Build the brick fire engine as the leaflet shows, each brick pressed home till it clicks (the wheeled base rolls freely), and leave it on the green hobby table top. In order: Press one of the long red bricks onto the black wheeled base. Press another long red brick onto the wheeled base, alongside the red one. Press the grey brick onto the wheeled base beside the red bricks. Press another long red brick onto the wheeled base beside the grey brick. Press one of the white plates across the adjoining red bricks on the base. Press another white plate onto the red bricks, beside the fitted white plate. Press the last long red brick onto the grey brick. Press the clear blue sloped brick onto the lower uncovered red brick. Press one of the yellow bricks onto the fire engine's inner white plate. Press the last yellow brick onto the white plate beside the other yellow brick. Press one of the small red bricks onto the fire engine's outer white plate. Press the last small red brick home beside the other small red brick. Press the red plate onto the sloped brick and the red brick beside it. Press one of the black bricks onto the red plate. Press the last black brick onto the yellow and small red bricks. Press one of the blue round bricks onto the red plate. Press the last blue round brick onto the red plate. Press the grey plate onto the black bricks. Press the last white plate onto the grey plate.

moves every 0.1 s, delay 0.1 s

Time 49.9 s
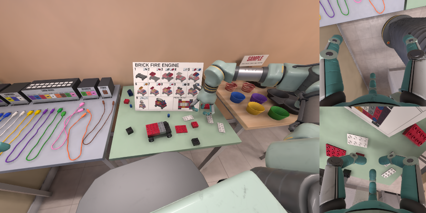C545 R565612357499600499599500484032t500476633i521512633m480512633e618541312 L392558268500600500588500547142t500582647i571459647m429459647e359530214 E482545

R559499533501548499500e509503490
R547502536500547500500
R533507538500547500500
R518513538500542500500
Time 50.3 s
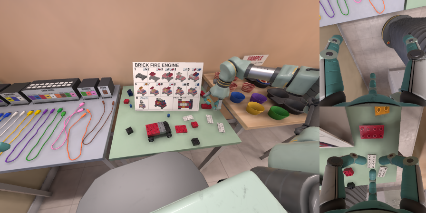C545 R582612369499600499575500434032t500476633i521512633m480512633e620542310 L392558268500600500588500547142t500582647i571459647m429459647e359530215 E482545

R507518537501535499500
R500518529501525499500
R498515519501515499500
R498509508
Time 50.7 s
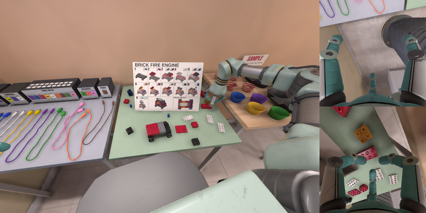C545 R584619380500600500548500412032t500476633i521512633m480512633e614544317 L392558268500600500588500547142t500582647i571459647m429459647e359530214 E482545

R500504502
hold
hold
hold
hold
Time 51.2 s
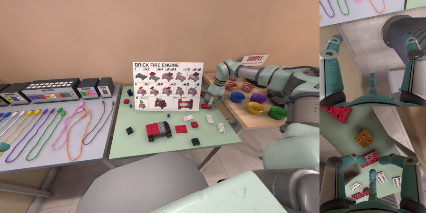C545 R584620380500600500547500412032t500476633i521512633m480512633e613545318 L392558268500600500588500547142t500582647i571459647m429459647e359530214 E482545

hold
R499498499
hold
R498498499
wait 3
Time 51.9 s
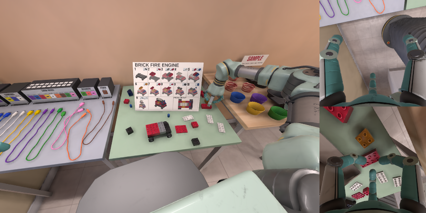C545 R584620381500600500547500412032t500476633i521512633m480512633e613545318 L392558268500600500588500547142t500582647i571459647m429459647e359530214 E482545

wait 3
R501501498
R501504498500501500500
R501510497
R500513498
R500513498
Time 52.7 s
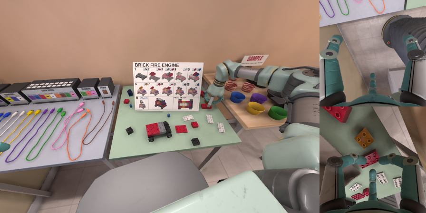C545 R584622380500600500546500411032t500476633i521512633m480512633e613546318 L392558268500600500588500547142t500582647i571459647m429459647e359530214 E482545

R500509499t500505500i496498500m504498500
R500505499t500513500i489494500m511494500
hold
Rt500500499i498499498m502498498
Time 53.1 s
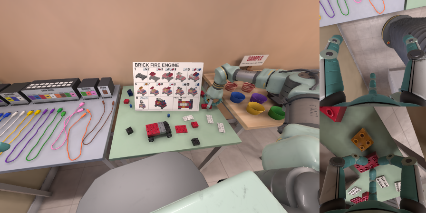C545 R584625380500600500546500411023t500482634i517510634m483511634e613547319 L392558268500600500588500547142t500582647i571459647m429459647e359530214 E482545

Rt500500496i498498495m503497495
hold
R500499498i499499498m502498498
R500493492500503500500
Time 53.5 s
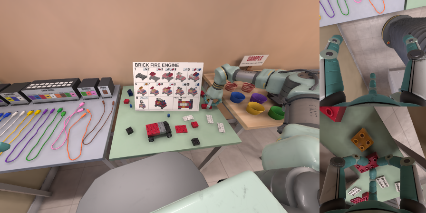C545 R584626380500600500546500411023t500480632i516510632m483510632e613547319 L392558268500600500588500547142t500582647i571459647m429459647e359530214 E482545

R498485484500506500500
R495472471500512500500
R490461460500518501500
R478458453500524501500
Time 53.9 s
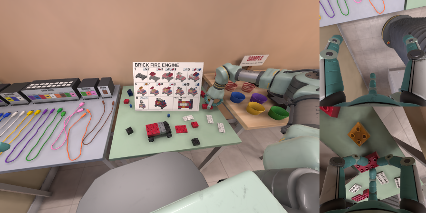C545 R583620374500600500539500408023t500480632i516510632m483510632e618545313 L392558268500600500588500547142t500582647i571459647m429459647e359530214 E482545

R464462452500528500500
R448474454500530500500
R437485458499531500500e488491513
R430494461499531500500
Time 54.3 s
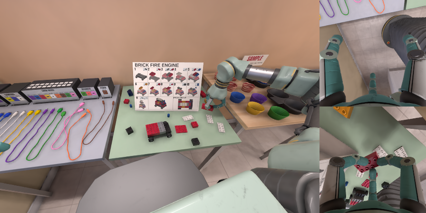C545 R570609359500600501508501400023t500480632i516510632m483510632e620543311 L392558268500600500588500547142t500582647i571459647m429459647e359530215 E482545

R427497463499531500500
R426498463499531501500
R426499463500531501500
R427499464500532501500
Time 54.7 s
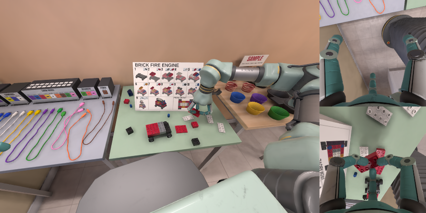C545 R546608347501600500472501404023t500480632i516510632m483510632e609541322 L392558268500600500588500547142t500582647i571459647m429459647e359530214 E482545

R428499465500531501500e443500539
R433499468499529501500
R440500471499526501500
R455502478499520501500
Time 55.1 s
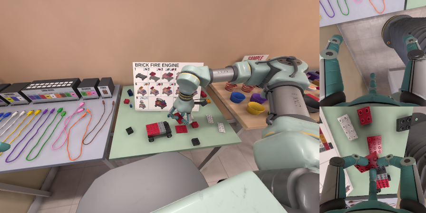C545 R522608335501600500441501419023t500480632i516510632m483510632e589541334 L392558268500600500588500547142t500582647i571459647m429459647e359530214 E482545

R470504485500514501500
R486504492
R495503496
R500502499
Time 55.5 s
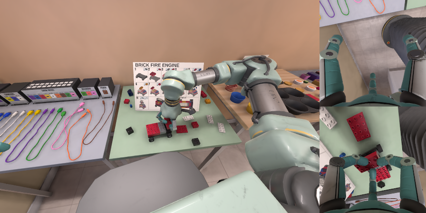C545 R512610330500600500429500429023t500480632i516510632m483510632e581543337 L392558268500600500588500547142t500582647i571459647m429459647e359530214 E482545

Ri500498499m502497498
hold
hold
hold
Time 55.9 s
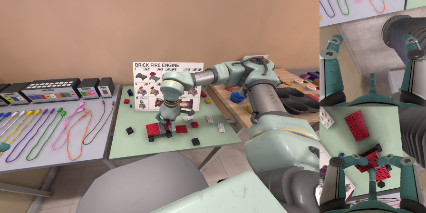C545 R512610330500600500429500429023t500480632i518509632m483509632e581544337 L392558268500600500588500547142t500582647i571459647m429459647e359530214 E482545

Ri498499499m501499499
R502499499
hold
R502499500m501500500
hold
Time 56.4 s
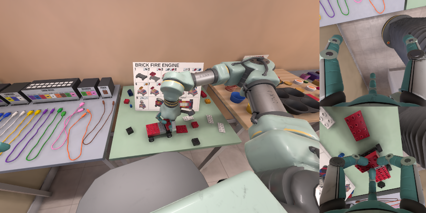C545 R512610330500600500429500429023t500480632i518509632m483509632e582544337 L392558268500600500588500547142t500582647i571459647m429459647e359530214 E482545

hold
Ri498500499
Rt500501500
hold
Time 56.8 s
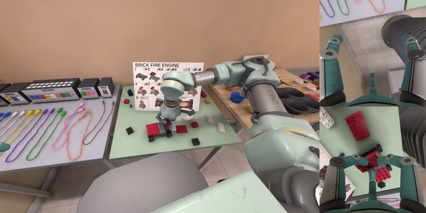C545 R512610331500600500429500429023t500481632i517509632m483509632e582544337 L392558268500600500588500547142t500582647i571459647m429459647e359530214 E482545

Rm502499499
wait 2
R501501499501502501500
R501504499502504503500
R501508499504506504500
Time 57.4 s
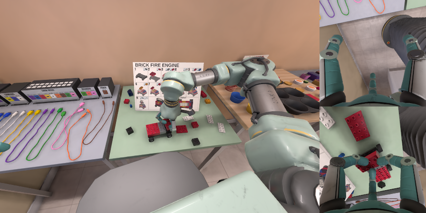C545 R512611331500600501429500430023t500481632i517509632m483509632e582545337 L392558268500600500588500547142t500582647i571459647m429459647e359530214 E482545

R501511500504506504500
R501511500
R501509500
R501506499
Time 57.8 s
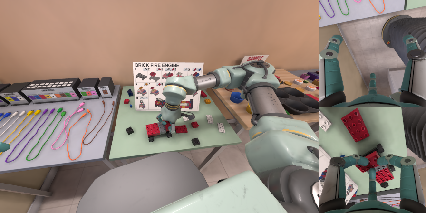C545 R512614331496600505425500434023t500481632i517509632m483509632e584548337 L392558268500600500588500547142t500582647i571459647m429459647e359530214 E482545

R501504499
R500503499
R500502499
Ri498500500
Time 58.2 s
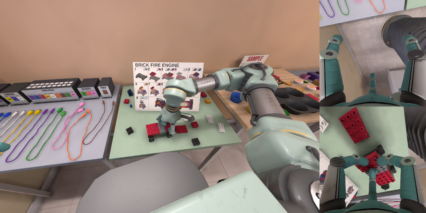C545 R512616331496600505425500434023t500481632i517509632m483509632e584549337 L392558268500600500588500547142t500582647i571459647m429459647e359530214 E482545

R501500499
hold
hold
hold
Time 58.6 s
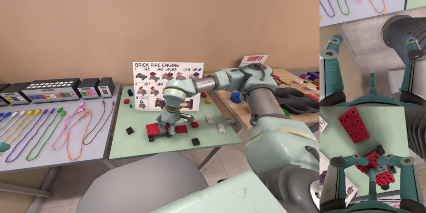C545 R512617331496600505425500434023t500481632i517509632m483509632e584549337 L392558268500600500588500547142t500582647i571459647m429459647e359530214 E482545

hold
Ri499500500m501500500
R501497499i499500500m501500500
R501495499t500498500i501501500m499501500
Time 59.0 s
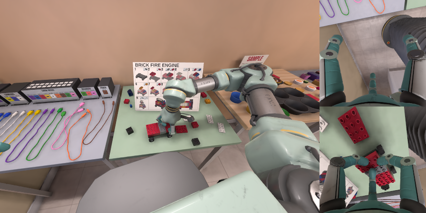C545 R512617331496600505425500434023t500481632i517509632m483509633e584549337 L392558268500600500588500547142t500582647i571459647m429459647e359530214 E482545

R500493499t500501500i498499499m503499499
R500494501t500505498i493496496m507496496
R498496502499500499500t500509496i488494493m512494493
R497498505498500498500t500502501i499500501m501500501
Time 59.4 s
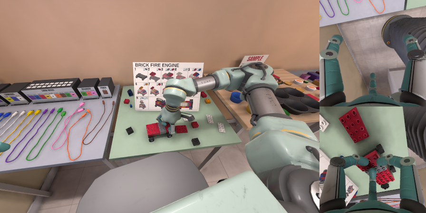C545 R512615331496600505425500434015t500484631i513507630m487507630e583548337 L392558268500600500588500547142t500582647i571459647m429459647e359530214 E482545

R495499507496500497500t500501503i499500504m501500504
R495499507496500497500t500501503i501501504
R496499506t500503498i495497497m505497497
R498501503499500499500t500502500i499500500m500499500
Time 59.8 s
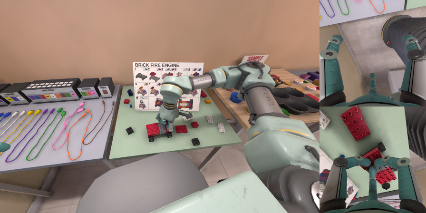C545 R510615333499600500425500434009t500487633i511506632m490506633e580547338 L392558268500600500588500547142t500582647i571459647m429459647e359530214 E482545

R500504501
R501508499i502501502m498501502
R501512499
R501514499
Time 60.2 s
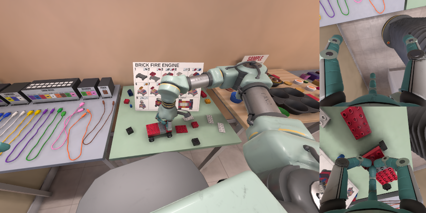C545 R510616334500600500425500434007t500489632i509506632m490506632e579548339 L392558268500600500588500547142t500582647i571459647m429459647e359530214 E482545

R502518499t500499501
R503519499i502500502
R503518499t500497503i502501503
Rt500496505i503502505m498501504
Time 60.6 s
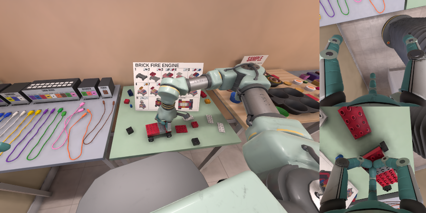C545 R509618335499600501425500434004t500490629i508504629m491505629e579550339 L392558268500600500588500547142t500582647i571459647m429459647e359530215 E482545

R504517499i504503506m498502505
Rt500495507i505503507m497502506
R504517499i506503508
Rt500494508i506504508m497502507
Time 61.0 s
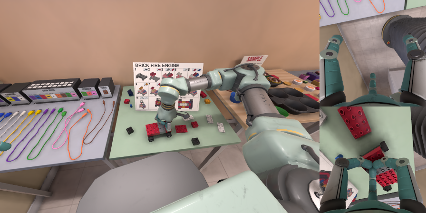C545 R509618335499600501425500434003t500491629i508504629m491505629e579550340 L392558268500600500588500547142t500582647i571459647m429459647e359530216 E482545

Rt500493508i507504509m496503507
Rt500492509m496503508
R504517499i508505510m495503508
R504510499t500491509i509506510
R504503499t500490509i510507510m494504508
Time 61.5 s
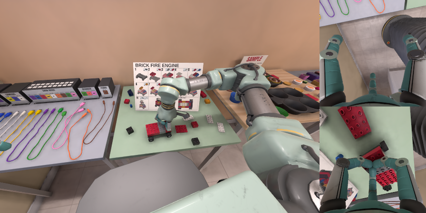C545 R509618335499600501425500434003t500491631i508504630m491505631e579550340 L392558268500600500588500547142t500582647i571459647m429459647e359530216 E482545

R504501499
R503499499499500499500t500487507i513509508m491507506
R502496498t500487506i513509506m490507505
R503492498t500491504i510507505m493505503
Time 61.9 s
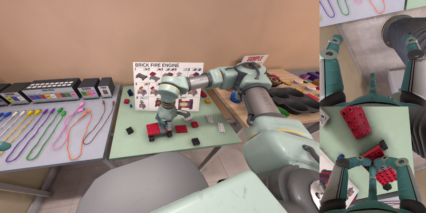C545 R510616334500600500425500434014t500484636i513507635m488507636e579548339 L392558268500600500588500547142t500582647i571459647m429459647e359530215 E482545

R507488499500496500500t500485502i515510501m488507500
R513486502500491500500t500480498i515509497m487507497
R525487505500482500500t500492495i506503494m492504495
R538491508500473500500t500502495i499499495m497501496e536485484
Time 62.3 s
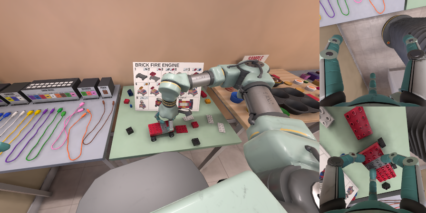C545 R512613334500600500429500430050t500465637i529518636m475515635e583545337 L392558268500600500588500547142t500582647i571459647m429459647e359530214 E482545

R550496511500464500500i496497497m501499498
R558498513500458500500t500504498
R562499514500455500500
R563499514500453500500
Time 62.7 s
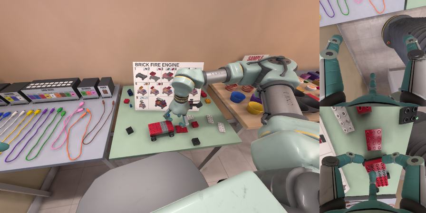C545 R528611338500600500462500407044t500470633i526515633m474515633e599541328 L392557268500600500588500547142t500582647i571459647m429459647e359530214 E482545

R564499514500453500500
R563500514501453500500
R563503515501453499500
R563508514501452499500e533504466
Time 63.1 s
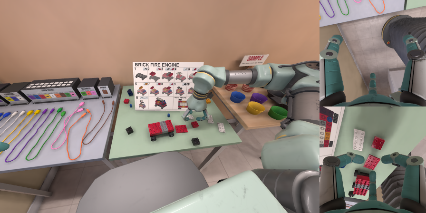C545 R549611343499600500515500401043t500471632i526515633m475515633e615541315 L392557268500600500588500547142t500582647i571459647m429459647e359530214 E482545

R562516514500453499500
R559523513500455499500
R550527511500462500500
R540526508501470499500
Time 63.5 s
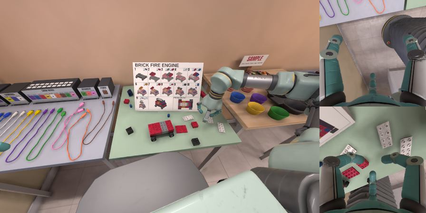C545 R569617348500600499563500423043t500471632i526515633m475515633e625545305 L392558268500600500588500547142t500582647i571459647m429459647e359530214 E482545

R525519505501480500500
R513513503
R505506501500495500500
hold
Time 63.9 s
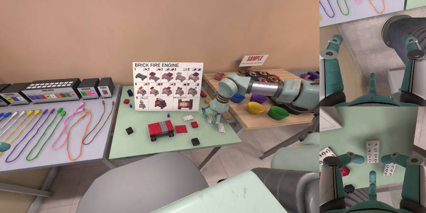C545 R578624350499600500579500439043t500471632i526515633m475515633e627548303 L392558268500600500588500547142t500582647i571459647m429459647e359530214 E482545

hold
R500499499
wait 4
R499499499
hold
hold
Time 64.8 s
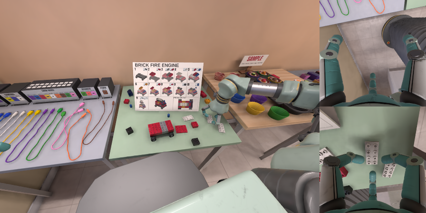C545 R578625351500600500580500440043t500471632i526515633m475515633e626548303 L392558268500600500588500547142t500582647i571459647m429459647e359530214 E482545

R499498499
hold
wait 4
R500501499
R500504498
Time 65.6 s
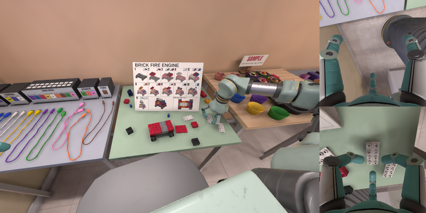C545 R578625351500600500580500440043t500471632i526515633m475515633e626548303 L392558268500600500588500547142t500582647i571459647m429459647e359530214 E482545

R500509498
R500513498501500499500
R500512499
R500509499t500501500i496498500m504498500
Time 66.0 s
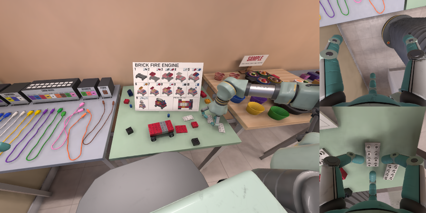C545 R578629350501600500580500440043t500471632i526515633m475515633e626548304 L392558268500600500588500547142t500582647i571459647m429459647e359530214 E482545

R500505499t500509500
Ri496497500m504497500
Rt500505500i496497500m504497500
Rt500498499i500499499m504497500
